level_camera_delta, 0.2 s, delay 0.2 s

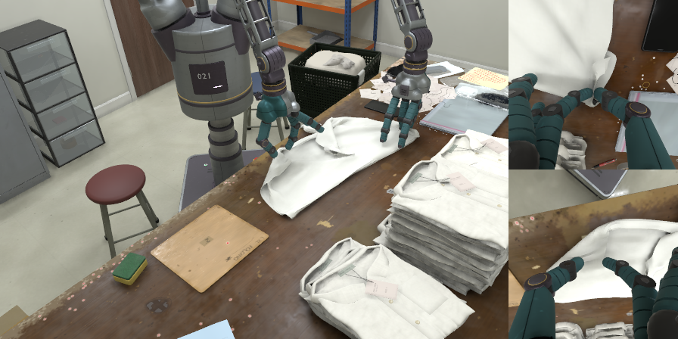R 0 993 1456, 3 100 -1, 81 -2 59, 42, tips 0 -36 232, 37 165 206, 0 34 235, -37 164 206. L 506 1044 1611, -2 100 -3, 63 4 77, 0, tips 0 16 232, 37 -132 228, 0 -13 235, -37 -133 228. Camera 1851, -6 60 80, 99 10 0

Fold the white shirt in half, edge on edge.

R500500500500500500499t500500500i500500500m500500500r500500500 L500500500500500500554t500527500i500468478m500473500r500469479
